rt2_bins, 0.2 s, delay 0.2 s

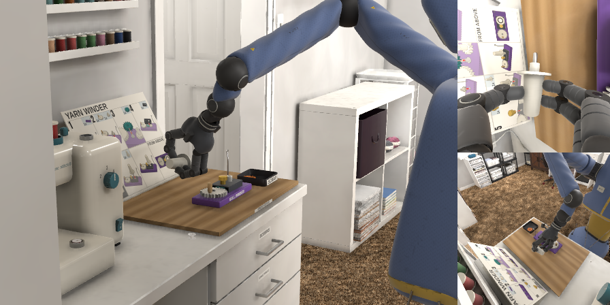R 892 90 884, 65 0 -76, -76 -1 -65, 27, tips 0 -27 158, 15 23 160, -15 22 160. Camera -576 1587 1426, 63 -74 -23, -76 -65 0

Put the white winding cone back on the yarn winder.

0 112 112 137 179 122 109 234 128 128 128 128 128 128 128 128 128
